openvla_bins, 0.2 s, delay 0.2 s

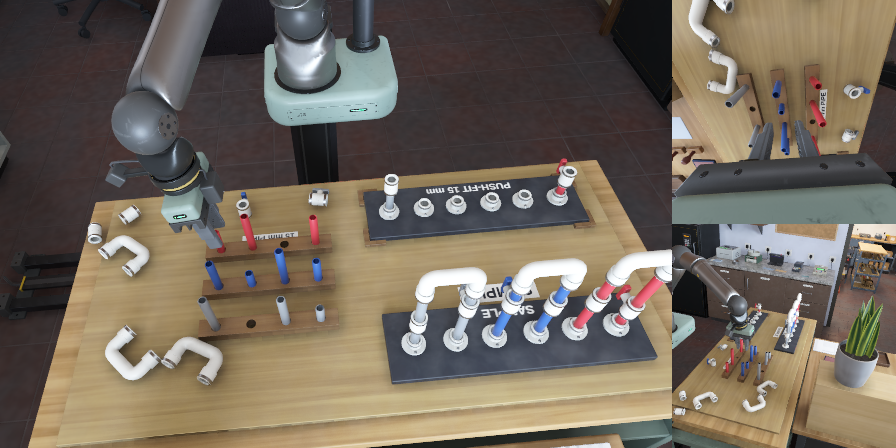R -191 12 781, 20 61 77, -4 -78 63, 30. Base. Camera 803, -4 -60 -80

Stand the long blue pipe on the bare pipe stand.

124 137 136 130 122 131 70 128 128 128
